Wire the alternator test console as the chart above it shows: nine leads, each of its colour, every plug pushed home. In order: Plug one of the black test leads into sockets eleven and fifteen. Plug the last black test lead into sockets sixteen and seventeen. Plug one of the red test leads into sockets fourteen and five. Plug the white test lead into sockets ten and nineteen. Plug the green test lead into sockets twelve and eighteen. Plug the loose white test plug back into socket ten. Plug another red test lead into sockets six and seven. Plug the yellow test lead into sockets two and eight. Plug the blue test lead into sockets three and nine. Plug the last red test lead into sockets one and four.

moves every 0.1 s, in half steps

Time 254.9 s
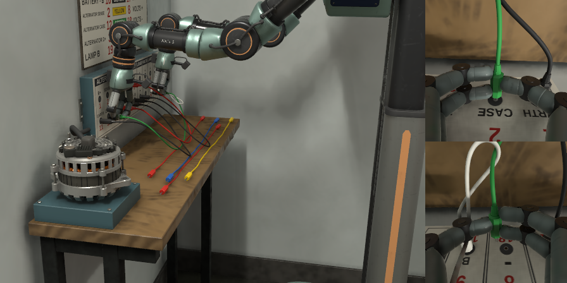C517 R460593675485599504483501401006t500488630i512511631m488511631e548539662 L438593597486599503478500403007t500512628i512489630m488489630e522534570

L492498499
L483496500
L478496501
L476496500
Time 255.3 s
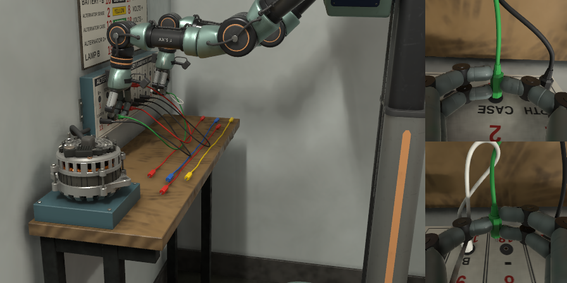C517 R460593675485599504483501401006t500488630i512511631m488511631e548539662 L437593597487599503478500403007t500512628i512489630m488489630e520531570

L477496499
L486496498
L493496498
L501496494
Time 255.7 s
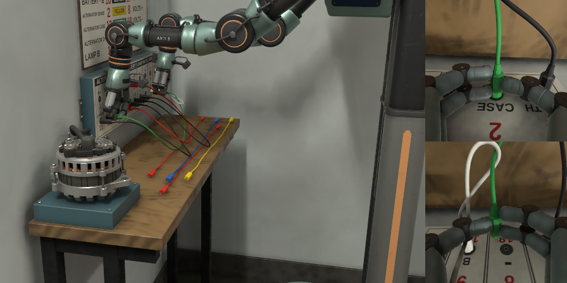C517 R460593675485599504483501401006t500488630i512511631m488511631e547539662 L436594597486599503478500403007t500512628i512489630m488489630e519530570

L504496495
L504498495
L504498495
hold
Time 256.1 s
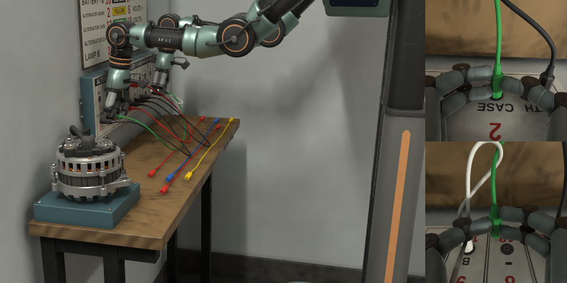C517 R459593675485599504483501402006t500488630i512511631m488511631e548539662 L436593597486599503478500403007t500512628i512489630m488489630e520532570

L504498495500500500500
hold
hold
R502500493502500499500
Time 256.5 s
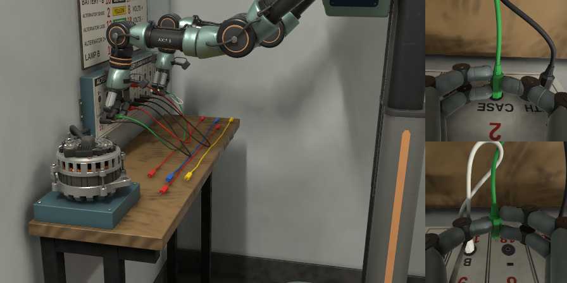C517 R460593676485599504483501402006t500488630i512511631m488511631e548539662 L436593597486599503477500403007t500512628i512489630m488489630e520532570

R501498492
hold
hold
R504496492 Lt500492496i500507497m500507497
R507494492504504499500 Lt500499500i500501500m500501500
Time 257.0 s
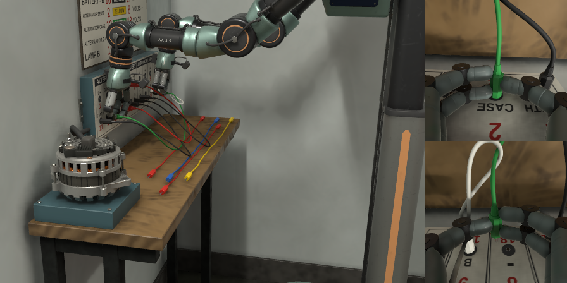C517 R460593676485599503483501402006t500488630i512511631m488511631e548539662 L436593597486599503478500403007t500513628i512488630m488489630e520532570

R510492493504506499500 Lt500502500i500499500m500499500
R510492493503508498500 Lt500503499i500498499m500498499
R512492493502506499500 Lt500504500i500497499m500497500
R512492493503506500500 Lt500503500m500497500
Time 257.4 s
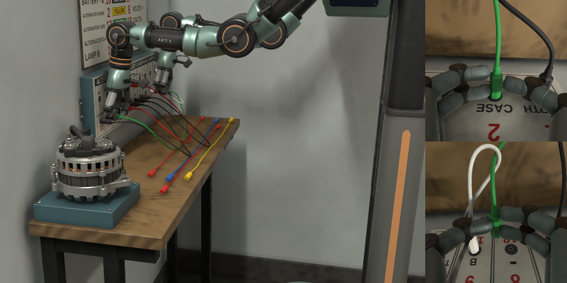C517 R462592676485599504478501402006t500488630i512511631m488511631e549540662 L436594597486599503478500403014t500516628i512485630m488486630e520532570

R514494495503508500500
R511492495504508499500
R512492496503508498500
R514492495502508499500
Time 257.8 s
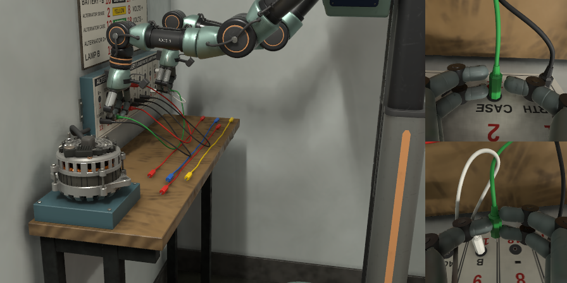C517 R464590677486599505473501404006t500488630i512511631m488511631e551541661 L436594597486599503478500403016t500517628i512484630m488484630e521532570

R514492495503508500500
R514494495503508500500
R511492495502514499500
R512494496502522499500
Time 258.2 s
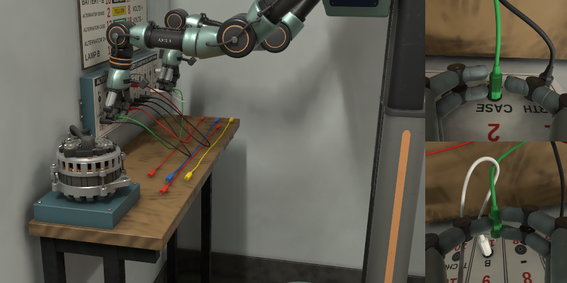C517 R466589677487599506465501406006t500488630i512511631m488511631e552543661 L436594597486599503478500403016t500517628i512484630m488484630e521532570

R512494496502526499500
R514496495499530498500
R514496495499536498500
R515496497499540498500
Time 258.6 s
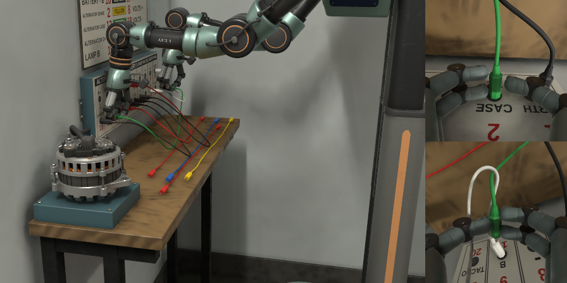C517 R468589677489599507444500417006t500488630i512511631m488511631e553543661 L436594597486599503478500403016t500517628i512484630m488484630e520532570

R515496497499538498500
R513496498497538500500
R514498499496540498500
R513498501498540497500
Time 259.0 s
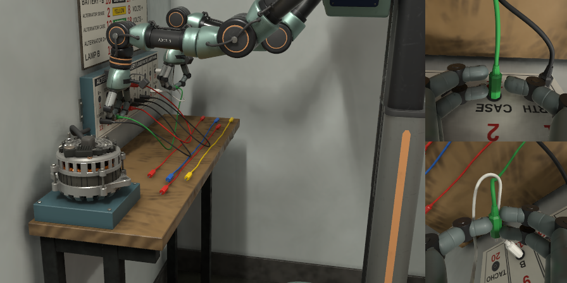C517 R471588678493600507424499435006t500488630i512511631m488511631e553543661 L436593597486599503478500403016t500517628i512484630m488484630e520532570

R513496501499538498500
R513496501497536500500
R513496501496536498500
R514496502496538498500
